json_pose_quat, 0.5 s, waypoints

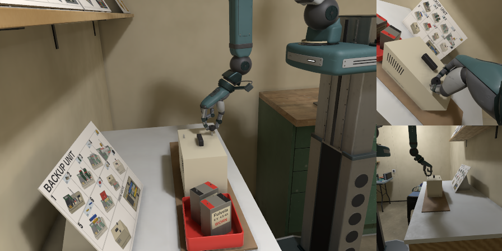R 481 31 205, 0 0 -100, 100 4 0, 9, tips 15 32 124, 16 65 125, 7 45 63. Camera 785 1007 587, -20 -92 -35, -97 23 -5
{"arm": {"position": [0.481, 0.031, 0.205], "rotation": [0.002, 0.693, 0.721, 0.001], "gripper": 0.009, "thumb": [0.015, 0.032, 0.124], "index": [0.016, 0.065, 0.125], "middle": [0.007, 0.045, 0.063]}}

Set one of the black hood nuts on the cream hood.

{"arm": {"position": [0.482, 0.030, 0.201], "rotation": [0.001, 0.693, 0.721, 0.002], "gripper": 0.000, "thumb": [0.016, 0.044, 0.121], "index": [0.017, 0.054, 0.121]}}
